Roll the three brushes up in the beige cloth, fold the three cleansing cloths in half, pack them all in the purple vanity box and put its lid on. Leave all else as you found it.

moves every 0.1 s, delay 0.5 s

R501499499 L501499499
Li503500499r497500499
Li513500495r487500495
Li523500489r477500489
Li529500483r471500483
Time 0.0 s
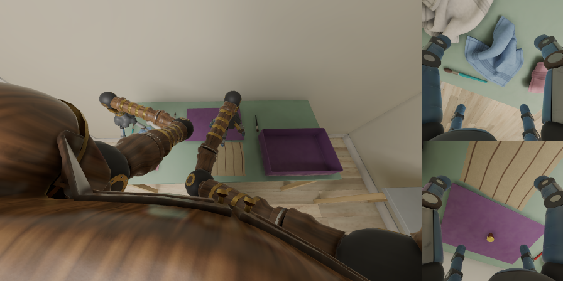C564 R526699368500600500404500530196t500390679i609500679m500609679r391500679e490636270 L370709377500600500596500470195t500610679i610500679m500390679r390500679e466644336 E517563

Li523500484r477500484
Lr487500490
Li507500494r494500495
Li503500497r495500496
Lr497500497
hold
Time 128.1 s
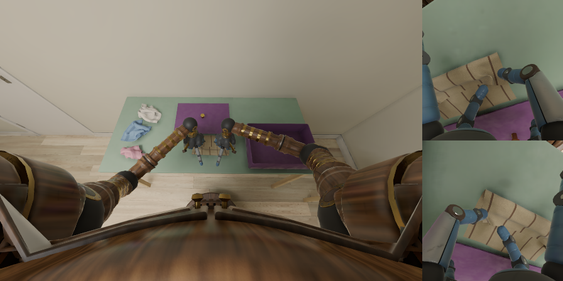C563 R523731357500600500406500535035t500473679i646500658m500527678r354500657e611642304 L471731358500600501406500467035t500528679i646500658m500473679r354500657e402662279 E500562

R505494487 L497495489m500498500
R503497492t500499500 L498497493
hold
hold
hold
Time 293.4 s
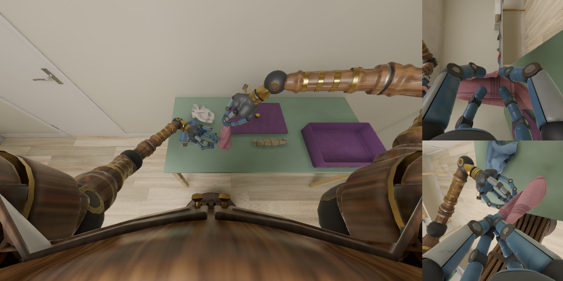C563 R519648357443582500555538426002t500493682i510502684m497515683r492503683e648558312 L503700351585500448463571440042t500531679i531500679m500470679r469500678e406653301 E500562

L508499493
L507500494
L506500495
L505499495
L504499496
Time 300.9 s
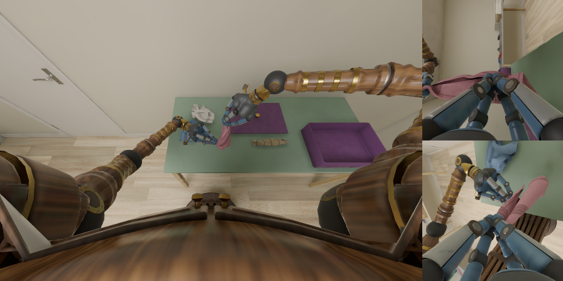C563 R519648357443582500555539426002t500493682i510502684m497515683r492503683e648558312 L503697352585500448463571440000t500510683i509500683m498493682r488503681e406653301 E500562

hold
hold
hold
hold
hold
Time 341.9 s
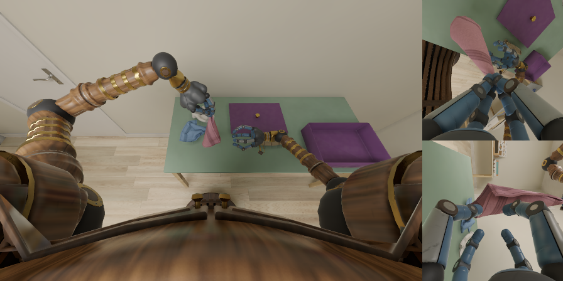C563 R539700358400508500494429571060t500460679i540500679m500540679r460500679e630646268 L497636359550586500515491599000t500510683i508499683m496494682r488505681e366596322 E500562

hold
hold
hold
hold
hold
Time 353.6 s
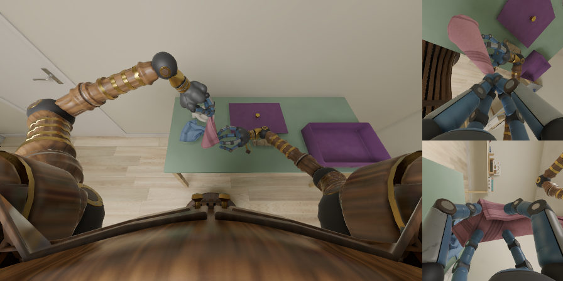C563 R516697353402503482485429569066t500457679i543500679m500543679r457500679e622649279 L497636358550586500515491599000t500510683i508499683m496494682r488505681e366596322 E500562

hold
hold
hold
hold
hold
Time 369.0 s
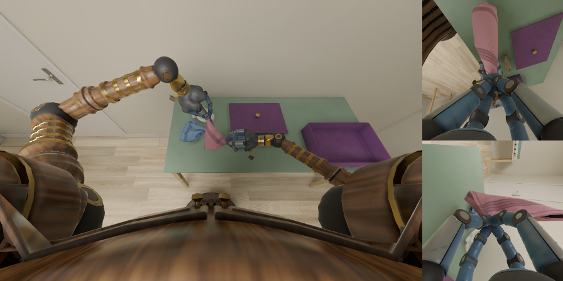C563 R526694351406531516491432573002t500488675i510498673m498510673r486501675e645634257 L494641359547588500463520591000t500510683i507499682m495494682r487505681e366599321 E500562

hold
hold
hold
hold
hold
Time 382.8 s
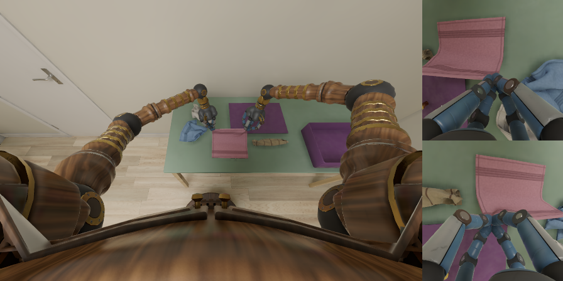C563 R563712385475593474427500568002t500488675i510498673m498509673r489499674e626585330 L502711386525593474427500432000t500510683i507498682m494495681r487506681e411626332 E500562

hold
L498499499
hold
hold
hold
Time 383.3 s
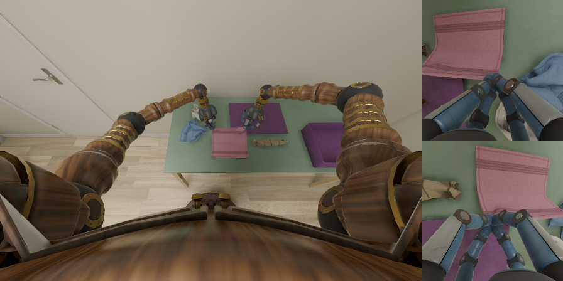C563 R564716389475593474427499568002t500488675i510498673m498509673r489499674e622589332 L502714390525593474427500431000t500510683i507498682m494495681r487506681e414625333 E500562

R500499497502501500500 L499499497502500500500
R500498495504501500500 L499498494504499500500
R500498492505501500500 L498498491505499500500e488502495
R499497489506502500500 L498498489506498500500e486502494
R499498486507502500500 L498498487506498500500
R499498484507502500500 L499498484507498500500
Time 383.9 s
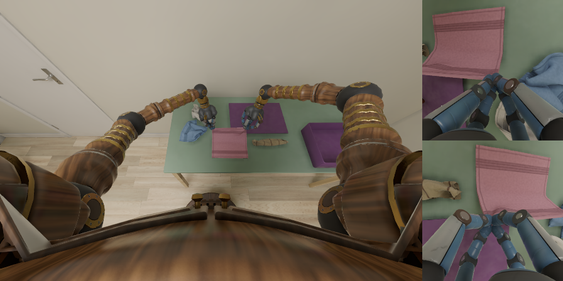C563 R563716389475593474427499568002t500488675i510498673m498509673r489499674e622588332 L502715390525593474427501431000t500510683i507498682m494495681r487506681e414625333 E500562

R500498483507502500500e517496486 L499498482507498500500
R500497482508502500500e519501483 L498498482507498500500
R499498481508502500500e517501484 L498499482507498500500
R499498481507502500500e516503483 L499499481507498500500
R499498483507502500500e516507481 L499499483508498500500
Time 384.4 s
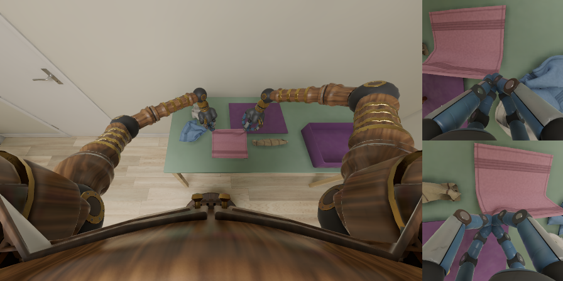C563 R563715385475595484429493570002t500488675i510498673m498509673r489499674e629584328 L501714386525595484429507430000t500510683i507498682m494495681r487506681e406627329 E500562

R500500484507502500500e515508481 L499499484507498500500
R500501484507502500500e513507483 L498501484507499500500
R499502484507502500500e513512480 L498502484507499500500
R499503484508502500500e514519475 L499504484507498500500
R499505484508502500500e512523474 L500506484507498500500
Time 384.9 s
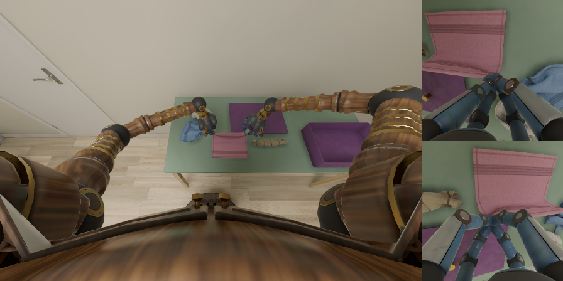C563 R563715377474597498431483570002t500488675i510498673m498509673r489499674e640582319 L501714377526597498432517429000t500510683i507498682m494495681r487506681e397632321 E500562

R499508484508502500500e510522475 L499508484507498500500
R500509484508502500500e508522475 L499509484508498501500
R500510484507502500500e507525473 L499510484508498501500
R499511485507502500500e506527471 L499511485507498500500
R499510486507502500500 L499511485507498500500
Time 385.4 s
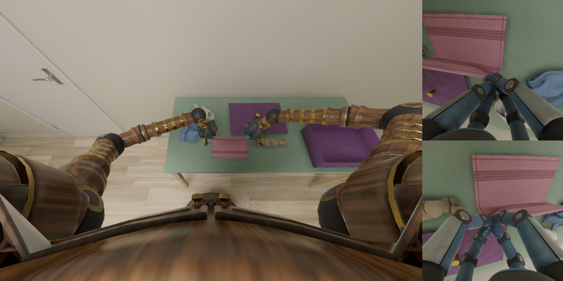C563 R563716369474596513434473570002t500488675i510498673m498510673r489499674e648588307 L501715370526596513434527430000t500510683i507499682m494495681r487506681e391637313 E500562

R499510486507502500500 L499510486507498500500
R500510486507502499500 L499510486507498500500
R499509487507502499500 L499509487506498500500
R499509488505502500500 L499509488505498500500
R500509489504501500500 L499510489504499500500
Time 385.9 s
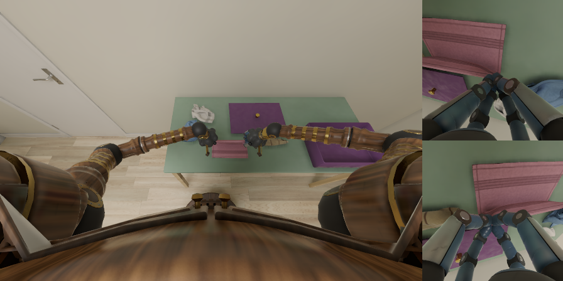C563 R563721362475593527436463568002t500488675i510498673m498510673r489499674e653601292 L501720363525593527437537432000t500510683i507499682m494495681r487506681e388643304 E500562

R500509489504501500500 L499510489503499500500
R499509488504501500500 L499509489503499500500
R499508489504501500500 L499509489504499500500
R500509488503501500500 L499510488504499500500
R499509489503501500500 L498510489503499501500
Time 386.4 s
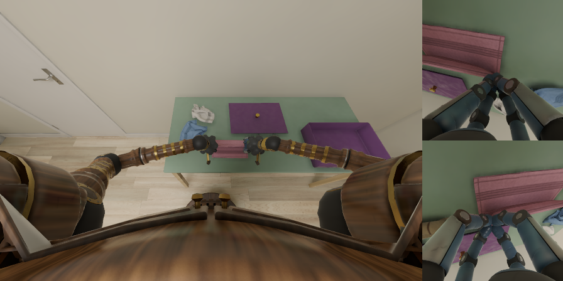C563 R563727356476589538439456565002t500488675i510498673m498510673r489499674e654614276 L501726357524589538439545434000t500510683i507499682m494496681r487506681e387648295 E500562

R499509489503501499500 L499509490503499501500
R500509490503501499500 L499509490503499500500
R500508491503501500500 L499508490503499500500
R500507492503501500500e497507488 L499507491503499500500
R499506492503501500500e498504493 L500507492
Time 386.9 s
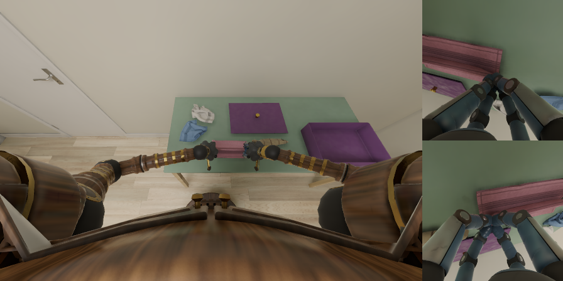C563 R563732351476586544440451563002t500488675i510498673m498510673r489499674e653622264 L502731351524586545440549437000t500510683i507499682m494496681r487506681e387652289 E500562

R499506493502501500500 L499506494502500500500
R500504495502501500500 L499505495503500500500
R499503496502500500500 L499503496502499500500
R499501496502500500500 L499501497502499500500
hold
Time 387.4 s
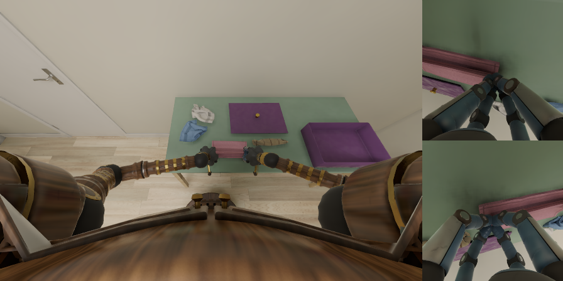C563 R563737346477584549441448561002t500488675i510498673m498510673r489499674e650627254 L502736347522584550441552438000t500510683i507499682m494496681r487506681e388654285 E500562

L499500499
hold
hold
R500500498 L499499498
R500500497 L498499496
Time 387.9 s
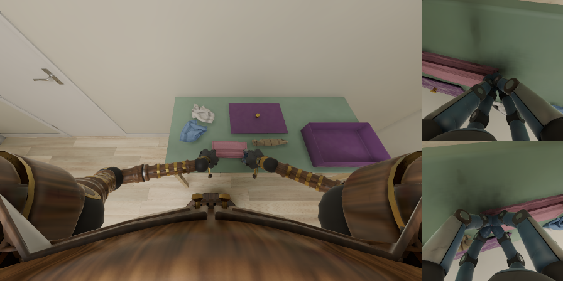C563 R563739344477582553441445560002t500488675i510498673m498510673r489499674e649630249 L502738345522582553441554440000t500510683i507499682m494496681r487506681e388655283 E500562

R499499495 L498500495
R499499494 L499500495
R500500495 L499500495
R500500496 L499500496
hold
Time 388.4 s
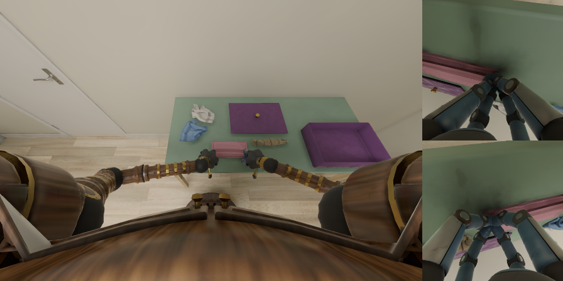C563 R563740344477582553441445560002t500488675i510498673m498510673r489499674e649630249 L502739344522582553441555440000t500510683i507499682m494496681r487506681e388655282 E500562

R499499499
hold
hold
Lt500471482i464501476m504535477r535495476
Lt500479487i476501486m504526484r528496482
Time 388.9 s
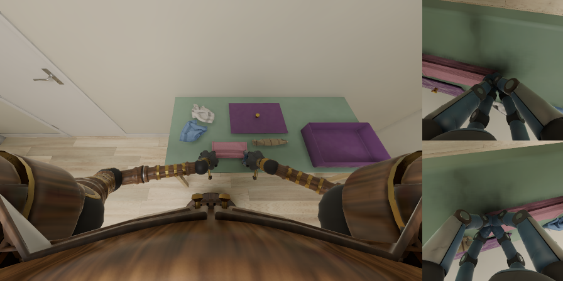C563 R563740342477582553441445560002t500488675i510498673m498510673r489499674e649630247 L502739343522582553442555440000t500510683i507499682m494496681r487506681e388655282 E500562

Lt500494495i491501493m504507494r513496492
Lt500502497i506501498m504491500r502496497
Lt500504498i510501499m504492497r501495497
Lt500501496i509502497m505491497r501495498
Li504502496m505495497r502495499
Lt500498499i499500498m502499500
Lt500501500i499500500m501500501r499499500
hold
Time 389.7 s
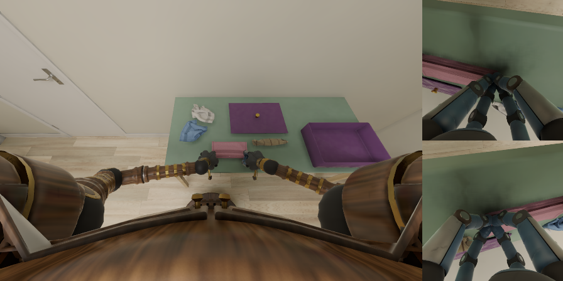C563 R563740342477582553441445560002t500488675i510498673m498510673r489499674e649630247 L502739343522582553442555440000t500512682i508499682m494493681r487506680e388655282 E500562

Lt500504500i502500500m500498500r497500499
Lt500503500
Rt500510494i486502491m502485491r516501489 Lt500503500m500497500r497500500
Rt500507496i490502494m502489494r512501492 Lt500503500i503500500m500497500r497500500
Rt500506497i491502496m502491495r511501494 L499499499t500503500i503500500m500496500r496500500
Rt500503498i496502498m502495497r506501496 Lt500503500i504500500m500496500r496500500
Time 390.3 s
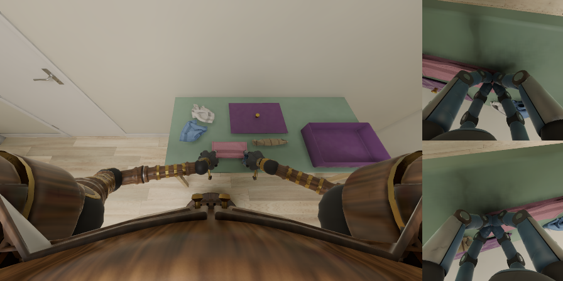C563 R563740342477582553441445560002t500488675i510498673m498510673r489499674e649630247 L502739343522582553441555440008t500514679i514500679m500486679r486500679e388655282 E500562

Rt500496501i504502502m502504502r498501501 L499499499
Rt500492503i510502505m502510505r492501504
R499498499t500490504i511502505m502511505r489500504 Lt500503500i503500500m500497500r497500500
Ri510501504m501510503
Rt500496501i505500502m500505501r495500501 L499499499
Li501500501r499500501
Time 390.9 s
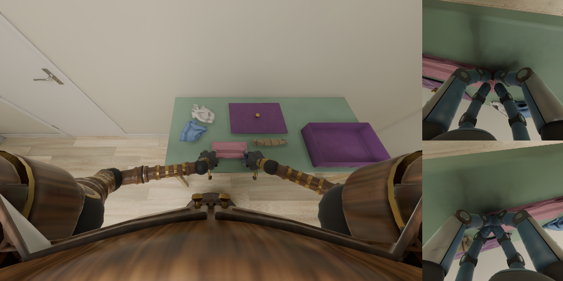C563 R563740342477582553441445560003t500488675i510498673m498510674r488499675e649630247 L502739343522582553442555440019t500519679i519500678m500481678r481500678e388655282 E500562

Rt500498500i501500500m500501500r498500500 Lt500501500i502500500m500498500r498500500
R500497498m500501500 L499497497499500500500i502500500r499500500
R501494496t500498500i502500500m500502500r498500500 L498493496t500502500i502500500m500498500r498500500
R502490493499500499500r498500500 L497489494
R502488492t500498500i503500500m500503500r498500500 L497487492499500500500t500503500i502500500m500498500r497500500
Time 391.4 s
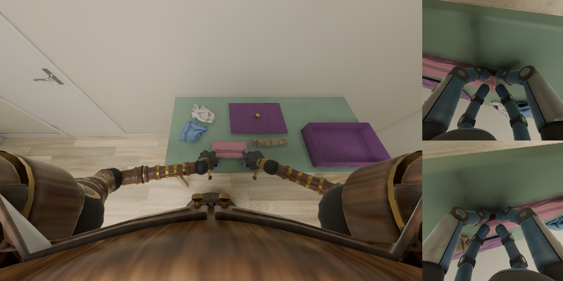C563 R563740342477582553441445560026t500478679i523500679m500523679r478500679e649630247 L502739342522582553441555440026t500523679i522500678m500478679r478500678e388655282 E500562

R502486492499500500500m500502500r498500500 L496485492r498500500
R502485492499500500500t500498500i502500500m500502500r498500500 L496484493499500500500t500503500i503500500m500497500r497500500
R501484494499499500500t500498500i502500500m500502500r498500500 L497486494499501500500
R501486495498499501500t500498500i502500500m500502500r497500500 L497489495499501500500t500501500
R500488498498499503500t500498500i502500500m500502500 L497491498500503503500
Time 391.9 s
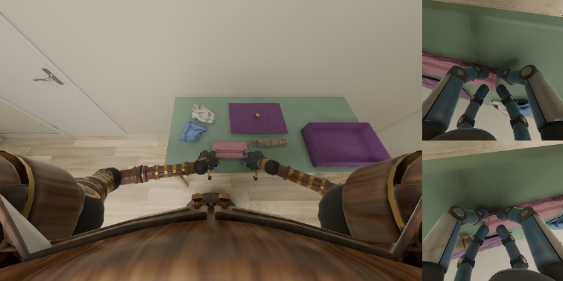C563 R564737340478582552441446560030t500475679i524500679m500524679r476500679e650628246 L501736341522582552441554440029t500525679i524500678m500475678r475500679e387655282 E500562

R499488500498498505500t500498500i502500500m500502500r498500500 L497493501502506506500
R498489502497498507500i502500500m500502500 L497494503503508507500
R498490503497498508500r499500500 L496495503504508508500
R498493502 L496496502503505505500
hold
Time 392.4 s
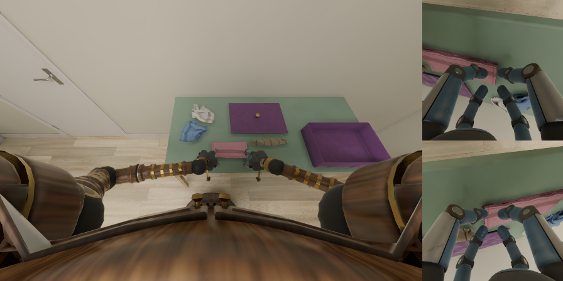C563 R565730337477583550441447561036t500472679i527500679m500527679r473500679e655622246 L500729338522583550441553439036t500528679i527500679m500473678r472500679e383652283 E500562

L498499499500500500500
L499500498
hold
hold
hold
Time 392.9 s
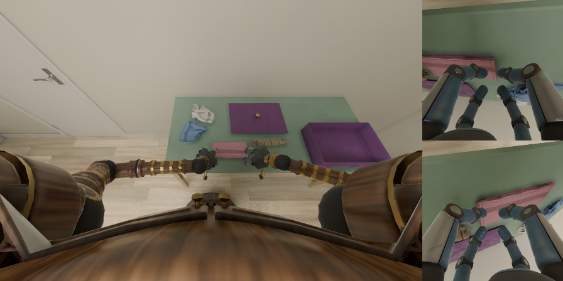C563 R564725338467583546445444562040t500470679i530500679m500530679r471500679e659613252 L498726339519583552428548449036t500528679i528500679m500472679r472500679e383649289 E500562

R499499500
hold
hold
hold
R498495501498499505500t500499500i501500500m500501500r499500500 L496498503502504505500i501500500m500499500
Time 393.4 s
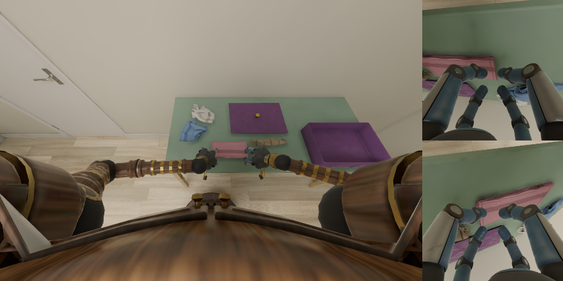C563 R564725338467582546445444561040t500470679i530500679m500530679r470500679e659613252 L498726339519583552428548449036t500528679i528500679m500472679r472500679e383649289 E500562

R496491504496498509500t500498500i502500500m500502500r498500500 L493496506504509509500
R495490507496497510500t500498500 L492495508505511510500
R494490507496496510500t500498500i502500500m500502500r498500500 L491495509505511511500
R493489507496497511500t500498500i502500500m500502500r498500500 L490495509505512512500
R492489507496497512500t500498500i502500500m500502500r497500500 L490495509505512512500t500501500r499500500
R493490507496496512500i502500500m500502500r498500500 L489495510506512512500
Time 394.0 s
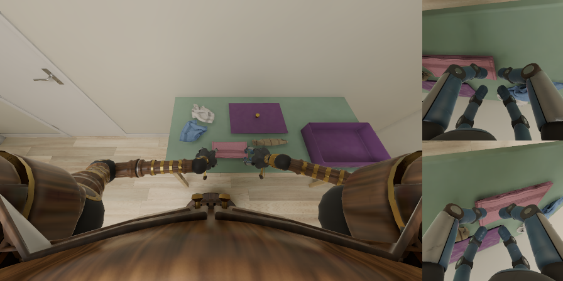C563 R564724338464582545446443562040t500470679i530500679m500530679r470500679e660611254 L497726340517583553426546452036t500528679i528500679m500472679r472500679e383649291 E500562

R493490506496497511500t500499500 L490496510505511511500
R495493505498498506500 L493498506503507507500
R498498501499499502500
hold
Re500502499
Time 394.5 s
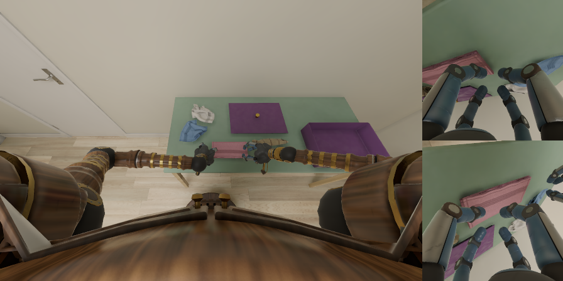C563 R560719342446576536455438564046t500467679i533500679m500533679r467500679e663597271 L493723345512581557409532474037t500528679i529500679m500471679r472500679e383641302 E500562

hold
hold
Re499502500
hold
Re500503497
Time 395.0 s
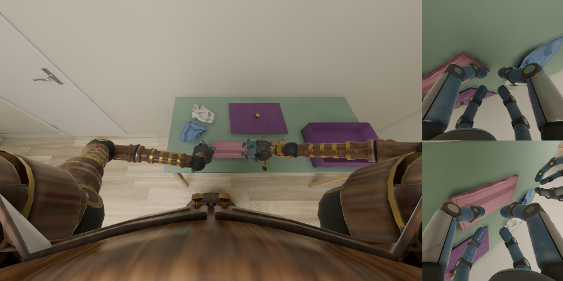C563 R558716344437571531460436565048t500466679i534500679m500534679r466500679e661589283 L490722348510580560404523486038t500529679i529500679m500471679r471500679e383637307 E500562

hold
Re501505494
Re501509490
Re501512486
Re501515481
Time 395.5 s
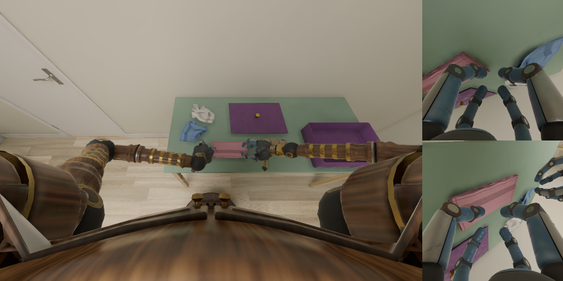C563 R558716344437571531460436565048t500466679i534500679m500534679r466500679e661590281 L490722348510580560404523485038t500529679i529500679m500471679r471500679e383637308 E500562

Re500520475
Re498525470
Re496527468
Re494528468
R497498501499499502500t500499500i501500500m500501500r499500500e492526475 L497499502501503503500
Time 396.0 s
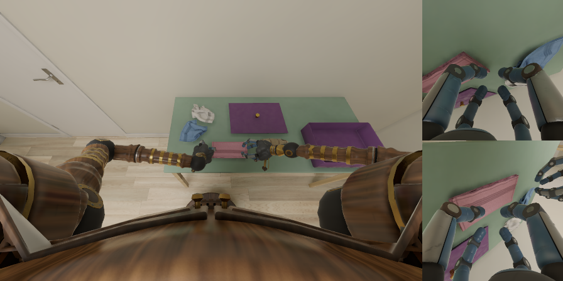C563 R558716344437571531460436565048t500466679i534500679m500534679r466500679e662595275 L490722348510580560404523485038t500529679i529500679m500471679r471500679e383637308 E500562

R494495505497498507500e490525483 L493498507504508508500
R492493508496498510500t500498500i502500500m500502500r498500500e488525488 L491498510505511511500i501500500m500499500r499500500
R491492508496497511500e487526492 L490498511505512511500
R491492507496497511500t500498500i502500500m500502500r498500500e487524495 L491498510505511511500
R492493506497497511500r498500500e486523498 L491499509505511511500
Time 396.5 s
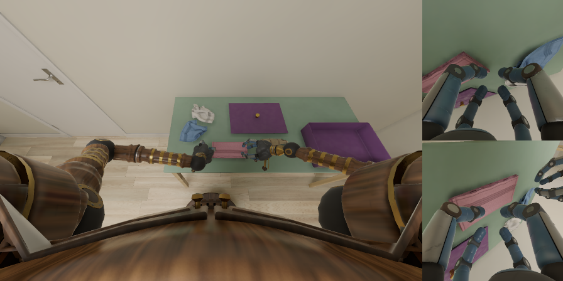C563 R558716344437571531460436565049t500466679i534500679m500534679r466500679e661608258 L490722348510580560404523485038t500529679i529500679m500471679r471500679e383637308 E500562

R491493506497497510500e486522500 L493500509504510510500
R491493506498497510500e485522502 L493501510504508510500
R490494506499497510500t500499500i501500500m500501500r499500500 L493503511504507510500
R489494507499496510500 L493506511503508510500
R487494507499496509500 L493509512503508510500
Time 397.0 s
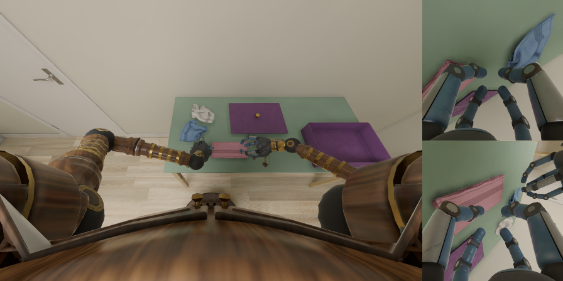C563 R554712347425561523468434568053t500464679i536500679m500536679r464500679e655621251 L486721353507576565400505505039t500529679i529500679m500471679r470500679e385629317 E500562

R486495507499496509500 L493510513504507510500
R486495507498496510500t500499500i501500500m500501500r499500500 L494511513504507510500
R487494507498497510500 L494511513503508510500
R487495507499497510500 L494512513503508510500
R487496506499497509500 L494512512503507509500
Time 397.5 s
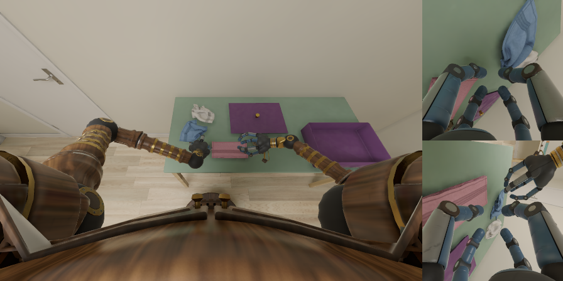C563 R549709351413546516476431569055t500463679i537500679m500537679r462500679e647632252 L482723360504572569404485521039t500529679i529500679m500471679r470500679e389623325 E500562

R487496506499496509500t500499500i501500500m500501500 L495512511503507509500e506507498
R488496506499497508500 L495511510503507509500e499513490
R489497504499497508500 L495511508503506508500e499513490
R491497503499497508500 L496509507503505507500e501509494
R494497502499498507500m500501500r499500500 L497507504502505506500e501507496
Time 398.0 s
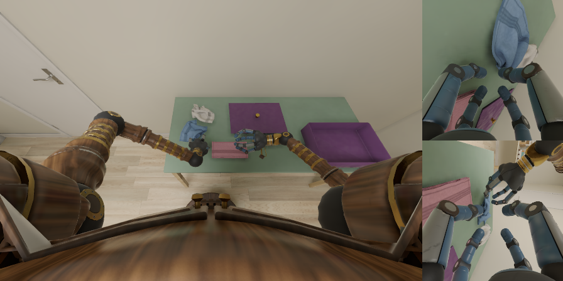C563 R542706355405530508484430569057t500462679i538500679m500538679r461500679e638641258 L479729367501568574413465533039t500529679i529500679m500471679r470500679e396620331 E500562

R495498501499498505500 L498503503502505505500e500506496
R497499501500499504500 L499502501502503504500
L499500500
hold
L499499499
